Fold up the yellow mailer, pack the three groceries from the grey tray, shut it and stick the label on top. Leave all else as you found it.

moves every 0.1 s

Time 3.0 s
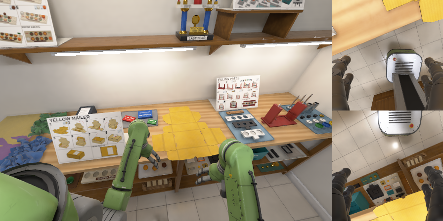C541 R557650304500600500403500525126t518426647i518574647m482574647r482426647e555615232 L474661336500600500597500475126t518574647i518426647m482426647r482574647e460619263

R500500499 L500499499
hold
R502500499500500499500
R505500499500499497500
R509501500501498496500
R513501500501497494500
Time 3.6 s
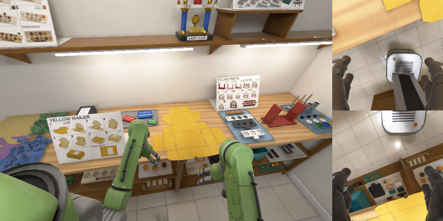C541 R560651305504600501403504523126t518426647i518574647m482574647r482426647e555616232 L474661336500600500597500475126t518574647i518426647m482426647r482574647e460619263

R517501500501496492500
R520502500501495491500e500500497
R523501501501494489500e500499497
R526500502501493487500e500500497
R530499503501492485500e500501497
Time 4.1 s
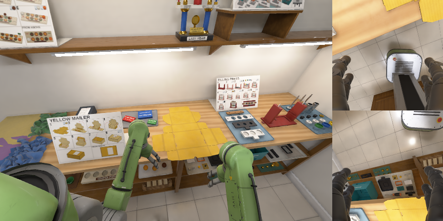C541 R573652306523597504403523512126t518426647i518574647m482574647r482426647e555616231 L474661336500600500597500475126t518574647i518426647m482426647r482574647e460619263

R532497505501492484500e500501497
R534494506501491482500e500501497
R535492507501489481500e500502496
R536489509501488480500e500502495
R536486511501487478500e500502495
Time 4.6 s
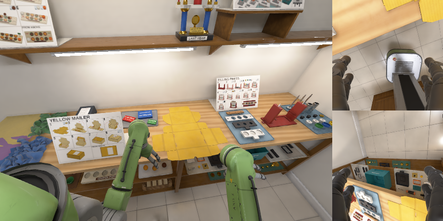C541 R592647311552584512416553495126t518426647i518574647m482574647r482426647e554617230 L474661336500600500597500475126t518574647i518426647m482426647r482574647e460619263

R535483513500486477500e500502494
R533479516500486475500e500502494
R531476519501485474500e500502494
R526473523501484472500e500503494
R520470527501483471500e500504496
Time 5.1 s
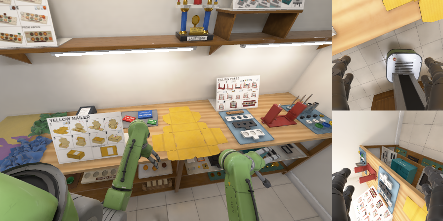C541 R609634322579553531453585476126t518426647i518574647m482574647r482426647e554617228 L474661336500600500597500475126t518574647i518426647m482426647r482574647e460619263

R512468532501482469500e500504497
R503467536501480469500e500504498
R492469540500478468500e500505499
R480472542500476469500e500505499
R467478544498473470500e500505499
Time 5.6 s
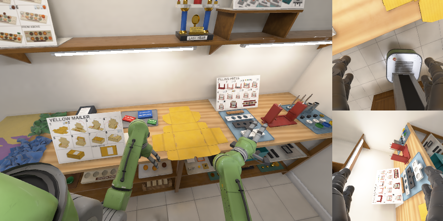C541 R606617344578507562515594470126t518426647i518574647m482574647r482426647e554619228 L474660336500600500597500475126t518574647i518426647m482426647r482574647e460619263

R456486544496471470500e500505499
R446496542495469471500e500505499
R438505538493468472500
R436515532490468471500
R441520527487470468500
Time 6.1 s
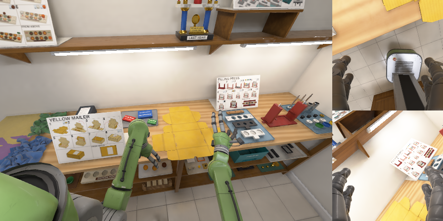C541 R575618366531489594574566483126t518426647i518574647m482574647r482426647e555622229 L474660336500600500597500475126t518574647i518426647m482426647r482574647e460619263

R452522521486473464500
R465522517487476459500
R477525513487478455500
R486527509488479454500e502505514 L500500499
R492531504489479455500
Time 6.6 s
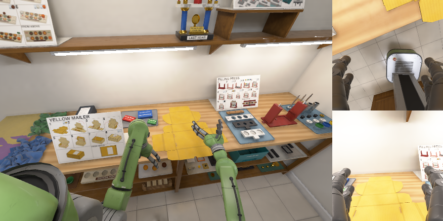C541 R559632374488505599599492513126t518426647i518574647m482574647r482426647e555625234 L474660336500600500597500475126t518574647i518426647m482426647r482574647e460619263

R498535498489478456500
R503538493488478457500
R507538490489477460500
R508532488490476464500
R507520487492475469500
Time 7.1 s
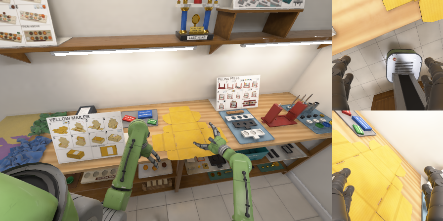C541 R560651369465540584555436554126t518426647i518574647m482574647r482426647e558627242 L474660335500600500597500475126t518574647i518426647m482426647r482574647e460619263

R504507486494474473500
R501495487496474477500
R499487487498473479500
R500482487499473480500
R502481486500474482500
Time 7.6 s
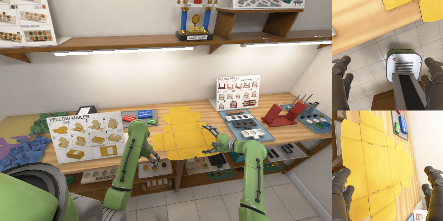C541 R561648362450561562495427568126t518426647i518574647m482574647r482426647e563622251 L474660335500600500597500475126t518574647i518426647m482426647r482574647e460619263

R505481484501475483500e509482516
R508482483501476483500e509481514 Le500499500
R510483484501477484500
R511485484501478485500
R513485485501480486500
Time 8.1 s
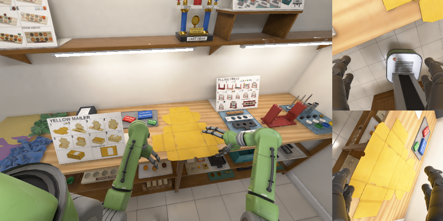C541 R567642353449575542447434553126t518426647i518574647m482574647r482426647e567615258 L474662335500600500597500475126t518574647i518426647m482426647r482574647e460620262

R514486486501482486500
R513487487501483487500
R513487488501485489500
R513489489501487490500
R512491490501488491500
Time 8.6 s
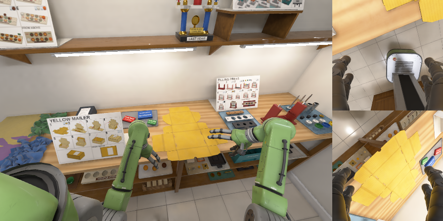C541 R575636346456584531422447533126t518426647i518574647m482574647r482426647e570609261 L474662335500600500597500475126t518574647i518426647m482426647r482574647e460620262

R510492492500490492500
R509492493500492493500
R507494495500494495500
R505496496500496497500
R503498497500497498500
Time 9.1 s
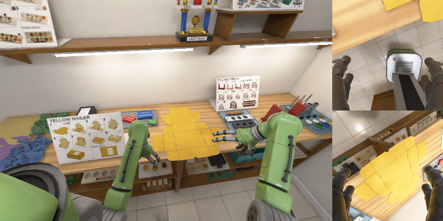C541 R579634343461588526414455523126t518426647i518574647m482574647r482426647e571606263 L474662335500600500597500475126t518574647i518426647m482426647r482574647e460620262

hold
R499499499
hold
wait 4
R499498498
hold
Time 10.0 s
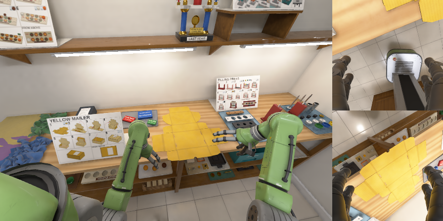C541 R579633343461588526413455522126t518426647i518574647m482574647r482426647e571606263 L474662335500600500597500475126t518574647i518426647m482426647r482574647e460620262

hold
hold
R500500499 L504495504501513498500t500495500i500505500m500505500r500495500
L508490509501525496500t500490500i500510500m500510500r500490500
L510488511501530495500t500488500i500512500m500512500r500488500
L510488510502530495500t500490500i500511500m500511500r500489500
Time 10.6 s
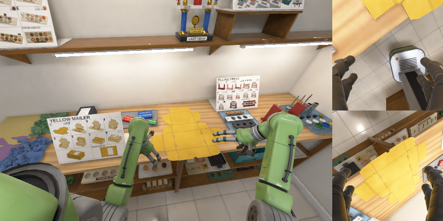C541 R579633343461588526413455522126t518426647i518574647m482574647r482426647e571606263 L477658339505600500585496448113t518564647i518436647m482436647r482564647e461619266

L510489510503531495500t500494500i500504500m500504500r500496500
L510488510503530495500t500500501e503502515
L510488510504530496500t500497501i500514501m500514501r500486501e503500515
L510489510504530496500t500503500i500502500m500502500r500498500e502498514
L510488511505530495500t500499499e502496513
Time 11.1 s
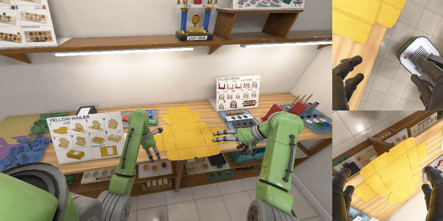C541 R579632343461588526413455522126t518426647i518574647m482574647r482426647e571605263 L483652345513599501543495410095t518559648i518447648m482447648r482553648e462618273

L510488511505530495500e502496514
L510488510506530496500t500498499e502496513
L510489510507529496500e502496512
L510489510507529495500e501496512
L509489510507529495500e501496513
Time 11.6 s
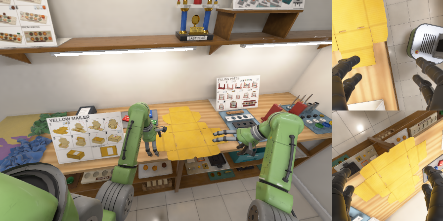C541 R579633343461588526413455522126t518426647i518574647m482574647r482426647e571605262 L489646351522597502488505401099t518558646i518443647m482442647r482558647e463616280

L509488510508529496500e502495513
L510488510509529496500e502494512
L510488510510529496500e502494512
L510489510510529496500e502495512
Re500501501 L510488510510529496500e502494512
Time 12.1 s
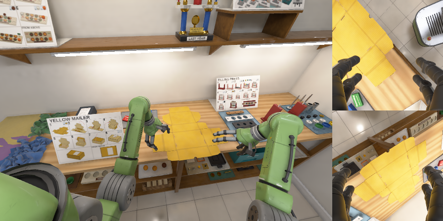C541 R579633343461588526413455522126t518426647i518574647m482574647r482426647e571606262 L494640357531595503440522423099t518558646i518442647m482442647r482558647e464613286

Re501502501 L510488510510529496500e501493511
L510488510511528496500e501496513
L510489510512528496500e501496512
Re500501501 L510489510513528496500e501493510
L510488510513528496500e501495512
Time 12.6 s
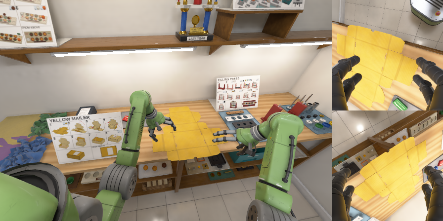C541 R579633343461588526413455522126t518426647i518574647m482574647r482426647e571606262 L500635363539592504413538470099t518558646i518442647m482442647r482558647e464610291

L510488510513527496500e502498513
L509489510513525496500
L505493506508516497500
L501497501503506499500
hold
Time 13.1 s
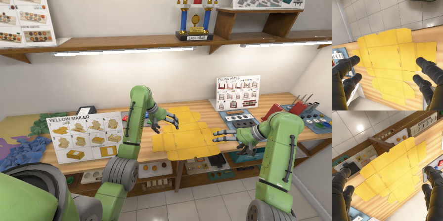C541 R579633343461588526413455522126t518426647i518574647m482574647r482426647e571606262 L504630367545589504411545509099t518558646i518442647m482442647r482558647e465608296

hold
hold
hold
hold
L500499498
hold
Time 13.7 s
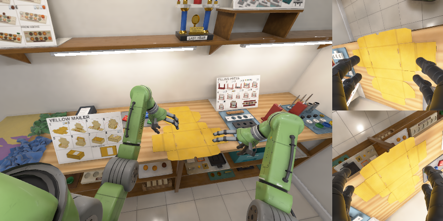C541 R579633343461588526413455522126t518426647i518574647m482574647r482426647e571606262 L504630367545589504411545509099t518558646i518442647m482442647r482558647e465608296

hold
hold
B501498502
B506491509
B512480518
B519470528
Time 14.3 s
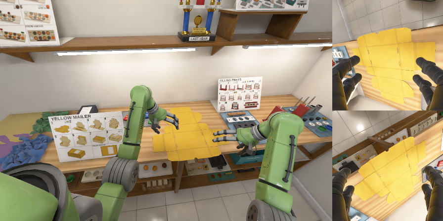C541 R580632343462589526413456522126t518426647i518574647m482574647r482426647e573606264 L505629367546589504411545509099t518558646i518442647m482442647r482558647e468608297

B525462536
B530455542
B533449547
B536446551
B537446552
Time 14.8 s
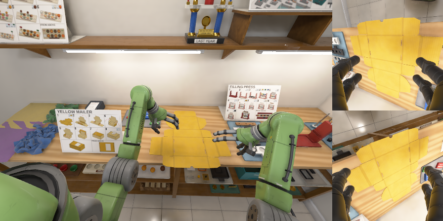C541 R579633343461588526413455522126t518426647i518574647m482574647r482426647e571606263 L504630367545589504411545509099t518558646i518442647m482442647r482558647e465608297

B536447551
B534450548
B530454544
B526460538
B521468530
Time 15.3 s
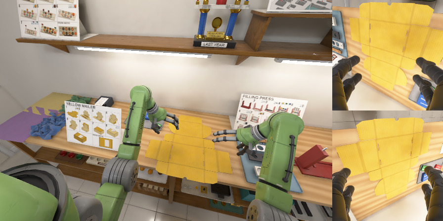C541 R579633343461588526413455522126t518426647i518574647m482574647r482426647e569606262 L504630367545589504411544509099t518558646i518442647m482442647r482558647e464608295

B514478521
B507488511
hold
hold
hold
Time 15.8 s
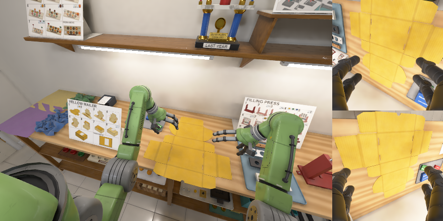C541 R579632343461588526413455522126t518426647i518574647m482574647r482426647e570606262 L504630367545589504411545509099t518558646i518442647m482442647r482558647e465608295

hold
hold
hold
hold
hold
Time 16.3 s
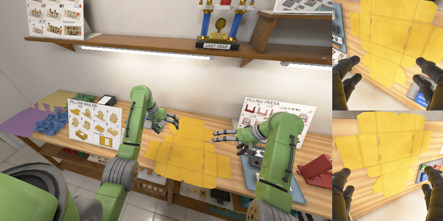C541 R579633343461588526413455522126t518426647i518574647m482574647r482426647e570606262 L504630367545589504411545509099t518558646i518442647m482442647r482558647e465608296

hold
hold
R499501499 L500501499
R500507500e501507502 L500507499e500507502
R500515499e501515501 L500515499e500515501
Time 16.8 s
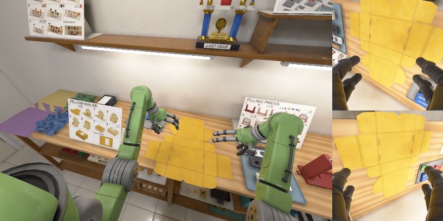C541 R579633343461588526413455522126t518426647i518574647m482574647r482426647e571606263 L504630367545589504411545509099t518558646i518442647m482442647r482558647e465609296

R500522499e500521501 L500522499e500521501
R500525499e500524500 L500524499e500524501
R500525499e500525501 L499525499e500525501
R499522499e500524501 L499523499e500523501
R499521499e500522501 L500521499e500522501
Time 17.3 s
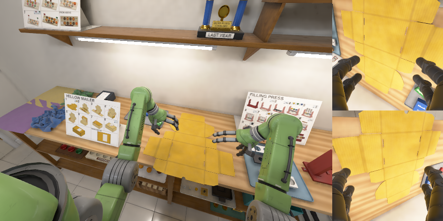C541 R579634343461588526413455522126t518426647i518574647m482574647r482426647e571607262 L504631367545589504411545509099t518558646i518442647m482442647r482558647e465609296

R500520499e500521501 L500519499e500521501
R500520499e501521501 L499520499e500521501
R500519499e501521501 L499519499e500520501
R499515499e501518501 L500515499e500518502
R499508499e501510502 L500507499e501511503
